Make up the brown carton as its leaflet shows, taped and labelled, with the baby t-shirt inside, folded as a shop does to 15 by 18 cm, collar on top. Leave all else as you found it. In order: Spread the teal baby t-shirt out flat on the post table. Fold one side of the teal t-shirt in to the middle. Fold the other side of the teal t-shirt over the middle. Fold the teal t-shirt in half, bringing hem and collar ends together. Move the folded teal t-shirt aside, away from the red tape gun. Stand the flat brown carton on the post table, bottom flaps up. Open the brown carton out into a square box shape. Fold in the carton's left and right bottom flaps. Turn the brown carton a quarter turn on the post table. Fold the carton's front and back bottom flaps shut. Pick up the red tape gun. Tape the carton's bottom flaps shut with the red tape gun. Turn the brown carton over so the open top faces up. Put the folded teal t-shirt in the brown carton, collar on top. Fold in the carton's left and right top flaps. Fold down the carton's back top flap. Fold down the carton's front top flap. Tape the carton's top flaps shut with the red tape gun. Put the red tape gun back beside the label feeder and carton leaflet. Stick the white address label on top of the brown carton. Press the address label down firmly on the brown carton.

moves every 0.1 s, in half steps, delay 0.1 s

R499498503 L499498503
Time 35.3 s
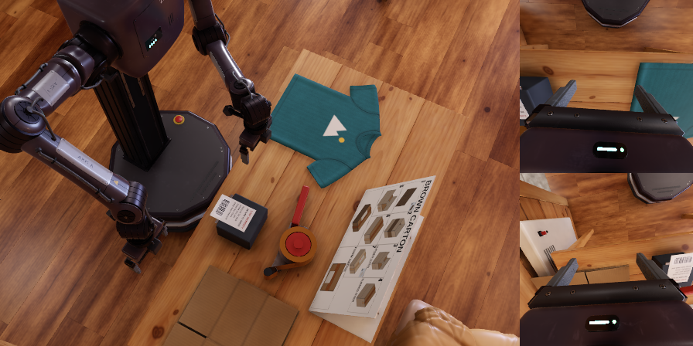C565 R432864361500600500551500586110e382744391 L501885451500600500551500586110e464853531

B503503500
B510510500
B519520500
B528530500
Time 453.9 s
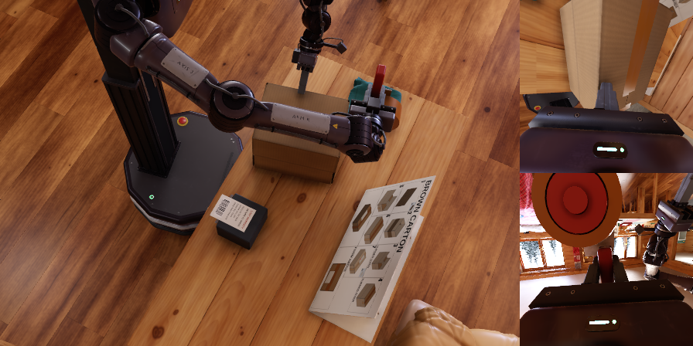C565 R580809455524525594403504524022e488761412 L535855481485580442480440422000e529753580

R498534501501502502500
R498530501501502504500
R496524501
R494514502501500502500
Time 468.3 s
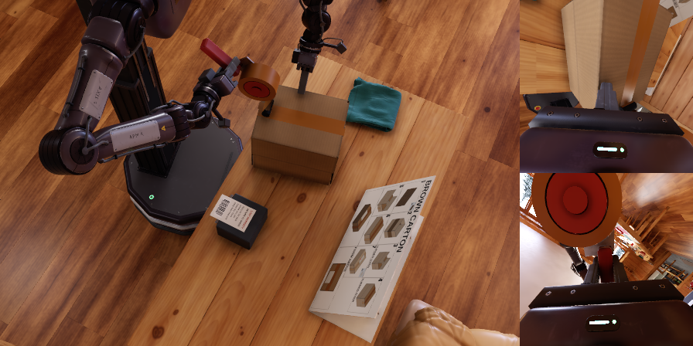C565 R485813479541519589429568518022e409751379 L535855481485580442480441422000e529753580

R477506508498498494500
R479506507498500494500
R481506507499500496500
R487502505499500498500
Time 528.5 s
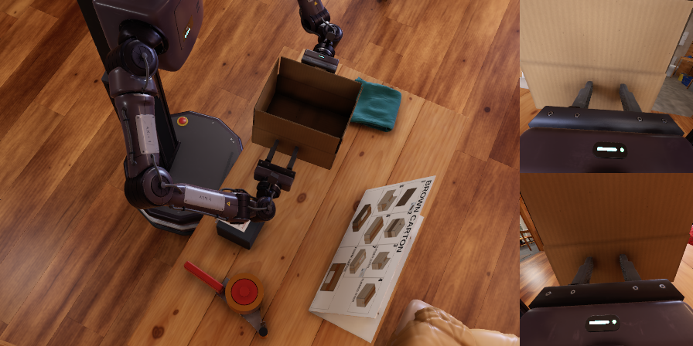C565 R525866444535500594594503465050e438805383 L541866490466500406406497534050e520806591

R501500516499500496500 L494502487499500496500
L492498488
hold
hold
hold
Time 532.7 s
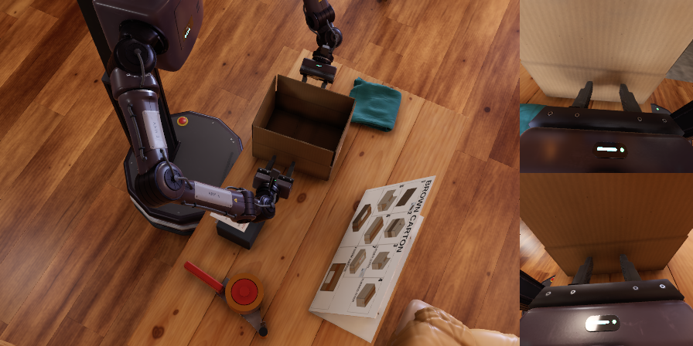C565 R523887440532538587594500465050e446797381 L543887495469537412406500534050e523799590

R492494482496500501500 L508498523
R495492485494500502500 L509492520506500498500
R496488489492500503500 L509488520509500497500
R494484489492500503500 L508480518513500495500e501470515
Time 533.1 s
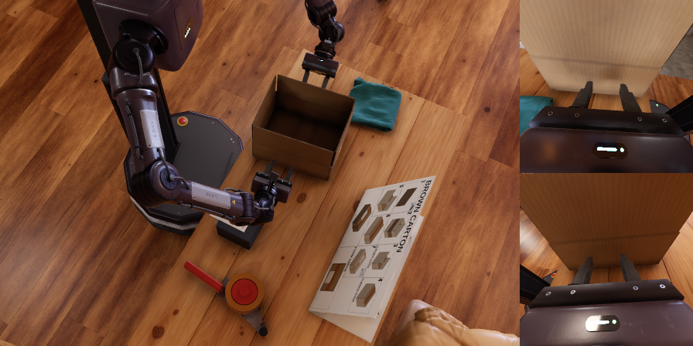C565 R522885436532542585594500465050e444794380 L545886499469541414406500534050e523795592

R496478489491500503500 L508474518519500493500e501460516
R496474489491500503500 L511468519525500491500e501452516
R496472489489500504500 L512466521526500491500e498452518
R498468488489500504500 L512466521526502491500e500456511
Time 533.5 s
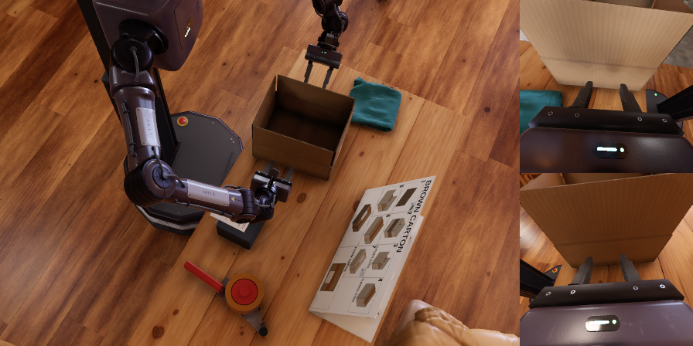C565 R521881433531548582594500465050e442790379 L547881502472554421406500533050e523788596

R498464488487500505500 L512468523528502490500e500460506
R496464489487500505500 L514474527526500491500e500468506
R497464491487498505500 L516482528526498491500e503476503
R497464491487498506500 L523486530528498490500e506474494
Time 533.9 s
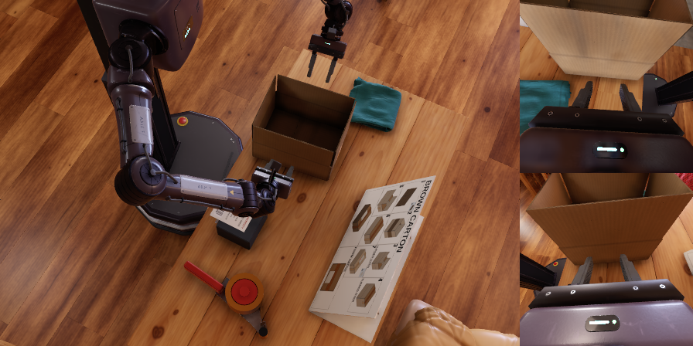C565 R521874431529557577594500465050e438783377 L550875508476571434406500533050e522779599

R499462492489500504500 L532486531529496492500e509474482
R497466492489500504500 L542488534531494491500e513472476
R497468492489500504500 L547488537535496490497e518472466
R497470492491500503500 L551488537537496489500e520480459
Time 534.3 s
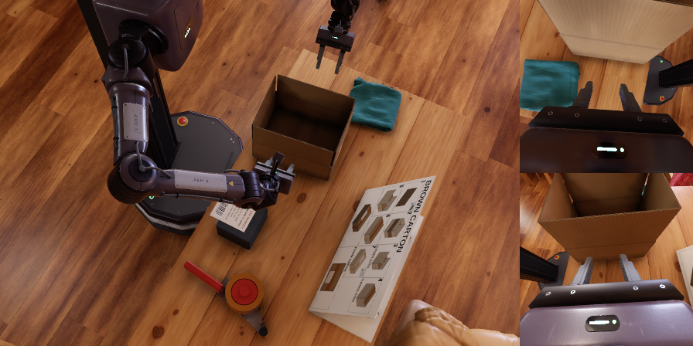C565 R521865428526566571594500465050e434778377 L560872516484587454405499530050e524772595

R498474494491500503500 L553488537534494488500e518484460
R497478497492500503500 L553490537534494488500
R499482498494500502500 L555488536535496490500
R499488498 L552490535531496491500e521492440
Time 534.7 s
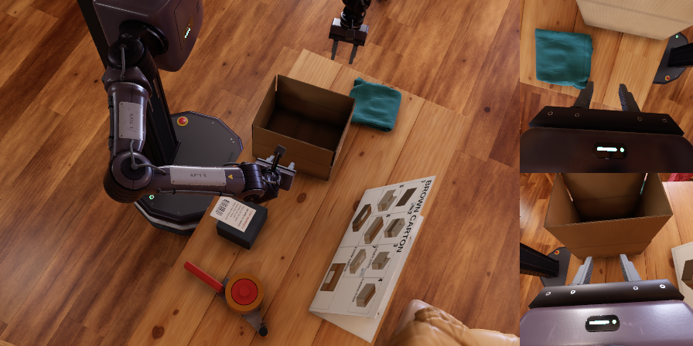C565 R520861427525570567594499465050e433776376 L572870524493597478403499526047e527767586

R498492501 L547492532529496492500e518502447
L539494527525496493500
L533492522519496493497
L523492517513498494500
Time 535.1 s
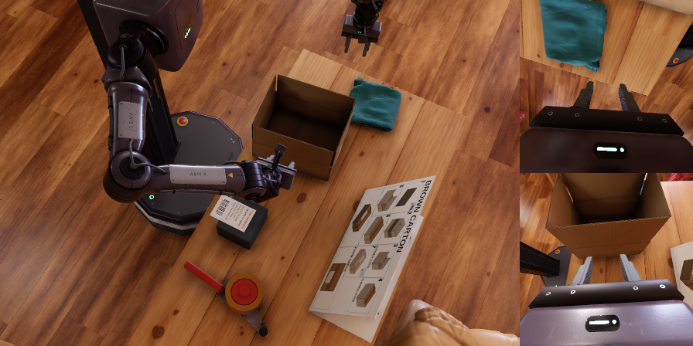C565 R521860427525570567594500465050e432776376 L582868530498600496403499523047e530766576

L513496512509498497500
L505498507
hold
hold
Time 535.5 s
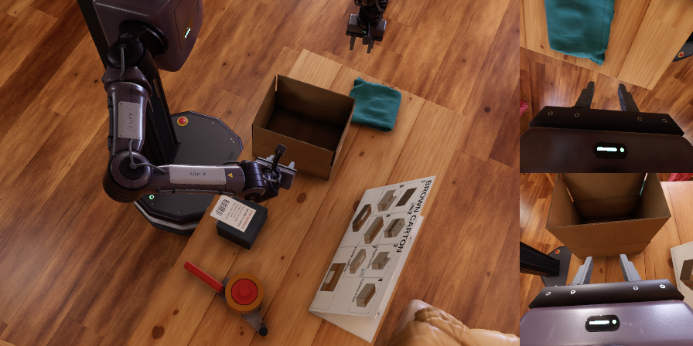C565 R521860427525570567594500465050e432776376 L584868531500600500402500522044e531766574

hold
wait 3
B506497498
B516493495
B526489491
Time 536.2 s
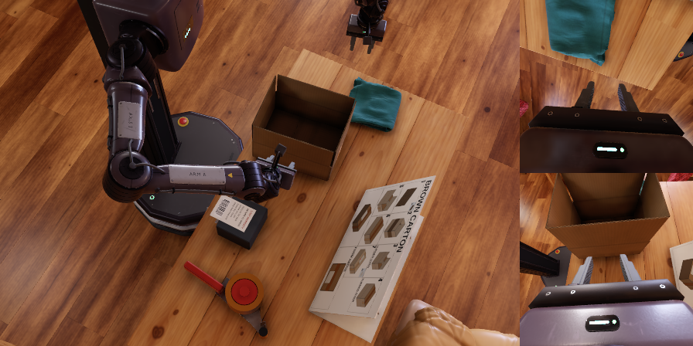C565 R521859425526570566594499465050e434776374 L586867529500600500403500522044e534766571

B534485488
B539482487
B540482487
B537483487
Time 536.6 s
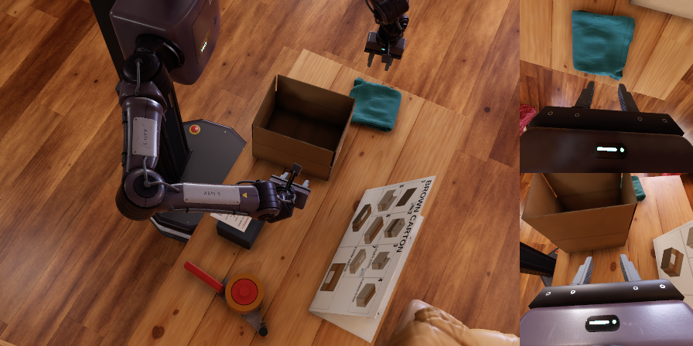C565 R533860409528570566592500461050e443776363 L601868510499600500403499526044e549766555

B531486488
B523490492
R496496506498500501500 B513494496
hold
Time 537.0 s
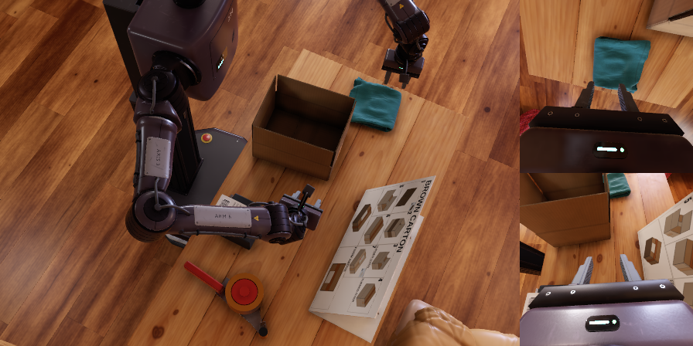C565 R539860398529570565591500459050e447776355 L610868497500600500404500529044e559766545

hold
hold
hold
hold
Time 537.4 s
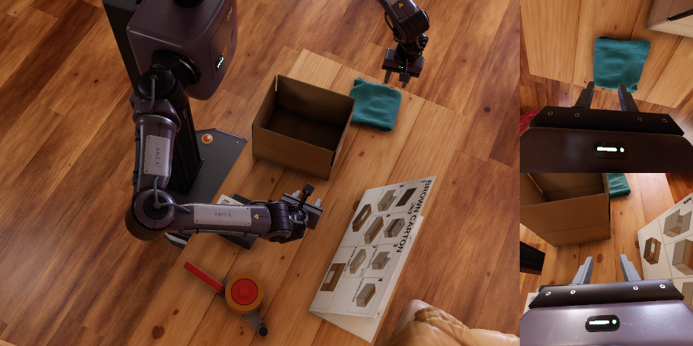C565 R538860399529571564591500459050e447776355 L609867498500600500404500529044e559766545

hold
hold
hold
hold
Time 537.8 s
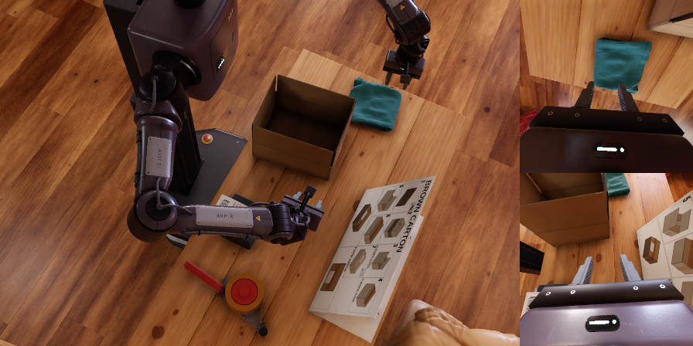C565 R539860398529571565591500459050e448776355 L609868498500600500404500529044e559766545

L499502503500500500503
L500508500
L502516499
L502522499
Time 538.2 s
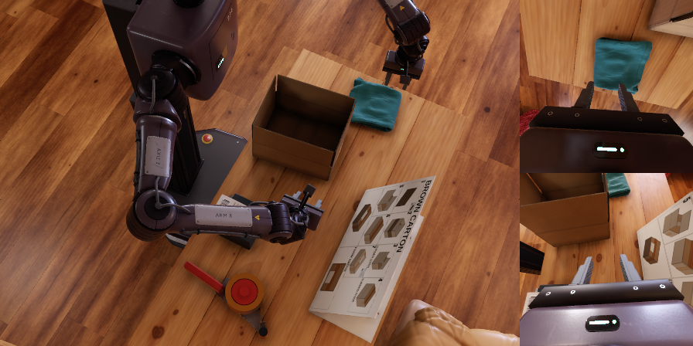C565 R539860398529571564591500459050e448776355 L609869498500600500404500529047e559767544

L502528499
L504532499e505536485
L506536498499502498500e505540485
L504540499
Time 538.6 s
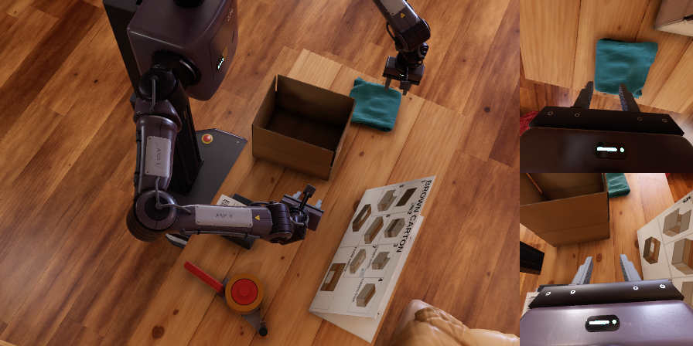C565 R539860398529571564591500459050e448776355 L611876497500600500404500529047e560771542

L505542496500502500503
L505542496
L505540496
L503540497
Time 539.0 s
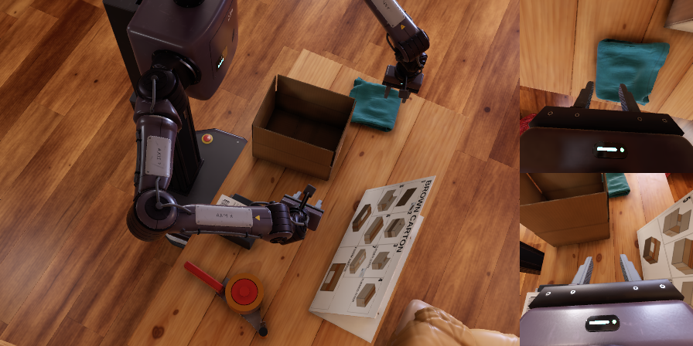C565 R539860398529571564591500459050e448775355 L612885496500600501405499530047e561778537

R499498503 L502538499
L502534499
L502530499
L498526501497502499500
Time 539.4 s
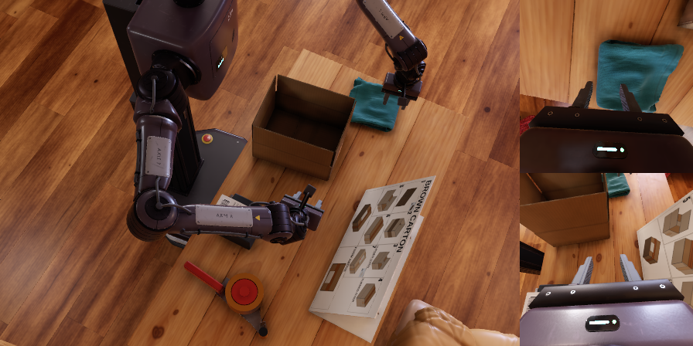C565 R539860398529571564591500459050e448775355 L613895495500600501405500530050e560786532

L499520503
L499518503
L497516503
L497514503
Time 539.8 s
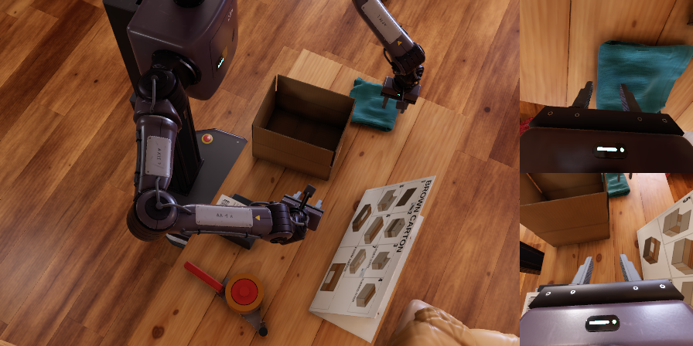C565 R539860398529571564591500459050e448775355 L613899495500600500405500531050e560789531

L497512503
L496508501
L499502503
hold
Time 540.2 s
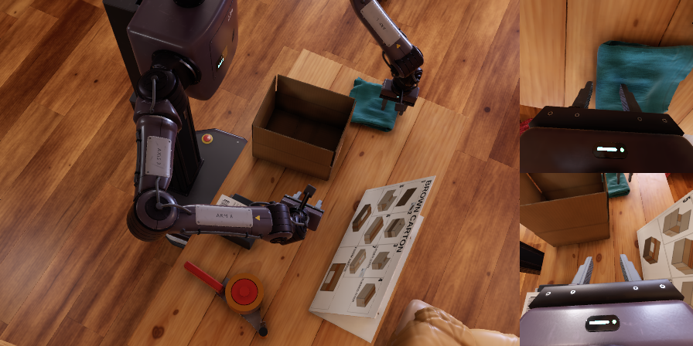C565 R539860398529571564591500459050e448775355 L613901495500600500405500531050e559790530

hold
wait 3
L495498504
hold
hold
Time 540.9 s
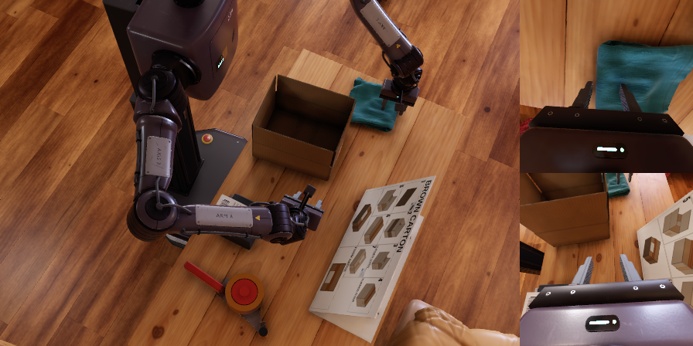C565 R539860398529571564591500459050e448775355 L613901495500600500405500531050e559790530

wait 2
L499502503
hold
L497502503
L497502503
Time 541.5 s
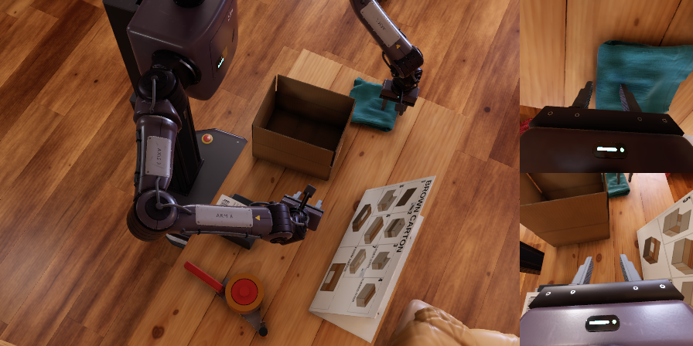C565 R539860398529571565591500459050e448775355 L613902495500600500405500531050e559791530

L497502503
L497502503
L497502503
L496502501
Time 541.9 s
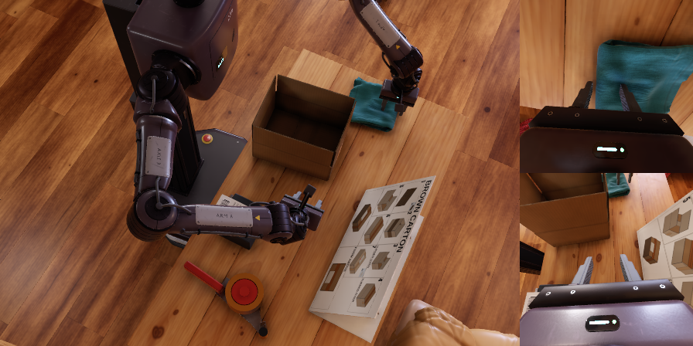C565 R539860398529571564591500459050e448775355 L613902495500600500405500531050e559791529

L496502501
hold
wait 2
L497500503
L497502503
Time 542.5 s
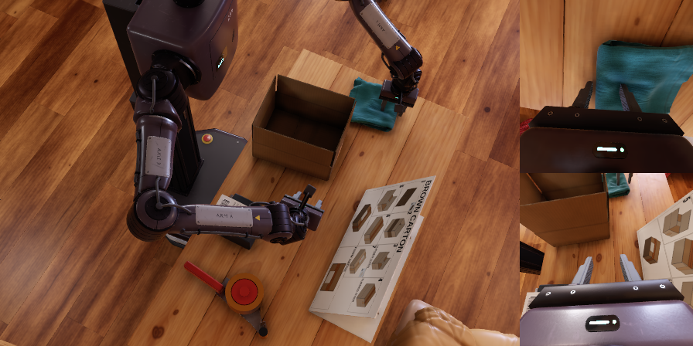C565 R539860398529571564591500459050e448775355 L613903495500600500405500531050e559791529

hold
L499502503
hold
L497502503
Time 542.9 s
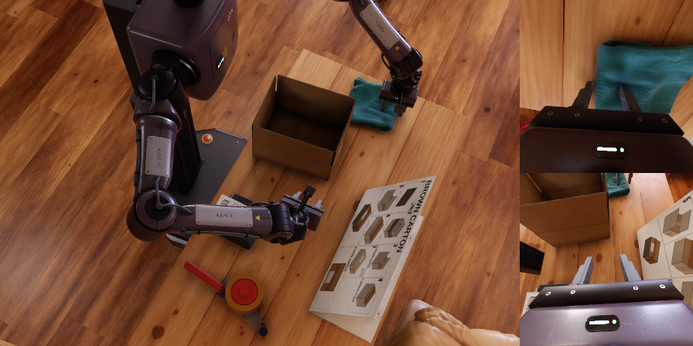C565 R539860398529571564591500459050e448775355 L613903495500600500405500531050e559792529

L497502503
L497504503
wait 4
L497504503500500500496
hold
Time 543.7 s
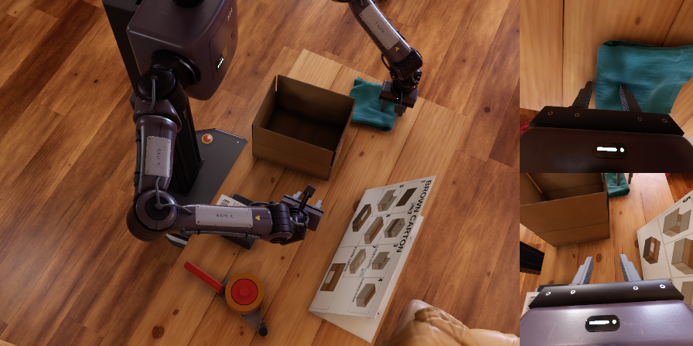C565 R539860398529571565591500459050e448775355 L613904495500600500405500531050e559792528

hold
hold
L499502503499500498494
hold
